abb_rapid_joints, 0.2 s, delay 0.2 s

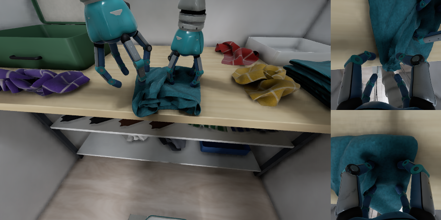R joints 83 21 -79 72 -97 77 23, 507 -15 831, 6 5 -100, -71 -70 -7, 70, tips 0 -41 123, 41 0 123, 0 42 124, -41 0 123. L joints 100 49 -101 115 -87 54 39, 407 105 880, 7 -17 -98, 70 -69 16, 61, tips 0 37 123, 37 0 123, 0 -37 123, -37 0 123. Torso joints 402. Base. Head 5 42. Camera 160 7 1000, 74 7 -67, 9 -100 0
T_ROB_R: MoveAbsJ [83.3,20.6,-78.9,72.0,-97.3,77.5,23.2], vmax, fine, tool0;
T_ROB_R: g_MoveTo 69.7;
T_ROB_R: Set_thumb [0.0,-41.4,123.3];
T_ROB_R: Set_index [41.4,0.0,123.2];
T_ROB_R: Set_middle [0.0,41.7,123.5];
T_ROB_R: Set_ring [-41.2,0.0,123.1];
T_ROB_L: MoveAbsJ [100.3,48.7,-100.9,115.0,-87.4,54.0,39.3], vmax, fine, tool0;
T_ROB_L: g_MoveTo 60.8;
T_ROB_L: Set_thumb [0.0,37.3,123.1];
T_ROB_L: Set_index [37.3,0.0,123.2];
T_ROB_L: Set_middle [0.0,-36.9,123.1];
T_ROB_L: Set_ring [-37.3,0.0,123.0];
Set_torso [402.0];
Set_base [0.0,0.0,0.0];
Set_head [5.1,41.9];

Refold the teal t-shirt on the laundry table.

T_ROB_R: g_MoveTo 70.2;
T_ROB_R: Set_thumb [0.0,-41.7,123.3];
T_ROB_R: Set_index [41.7,0.0,123.2];
T_ROB_R: Set_middle [0.0,42.0,123.5];
T_ROB_R: Set_ring [-41.8,0.0,123.8];
T_ROB_L: MoveAbsJ [100.4,46.7,-100.2,103.7,-80.3,56.4,28.2], vmax, fine, tool0;
T_ROB_L: g_MoveTo 63.8;
T_ROB_L: Set_thumb [0.0,38.5,123.1];
T_ROB_L: Set_index [37.9,0.0,123.2];
T_ROB_L: Set_middle [0.0,-39.0,123.0];
T_ROB_L: Set_ring [-37.9,0.0,123.0];
Set_base [0.1,0.0,0.0];
Set_head [5.0,41.8];
